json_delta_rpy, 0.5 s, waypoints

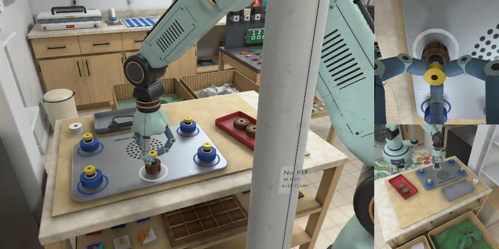R 298 392 74, 0 0 -100, 98 -19 0, 20, tips 0 -21 132, 14 8 131, -15 9 132. Base. Camera -303 317 524, 86 -3 -50, -4 -100 0

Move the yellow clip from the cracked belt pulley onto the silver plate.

{"arm": {"position": {"x": 0.1, "y": 0.3, "z": 9.3}, "rotation": {"roll": -0.1, "pitch": 0.1, "yaw": 0.5}, "grip": 0.04, "thumb": {"thumb_x": 0.0, "thumb_y": 13.3, "thumb_z": -8.4}, "index": {"index_x": -17.3, "index_y": -9.9, "index_z": -13.9}, "middle": {"middle_x": 18.0, "middle_y": -11.7, "middle_z": -15.0}}, "base": {"forward": -0.3, "left": 0.0, "turn_left": 0.0}}
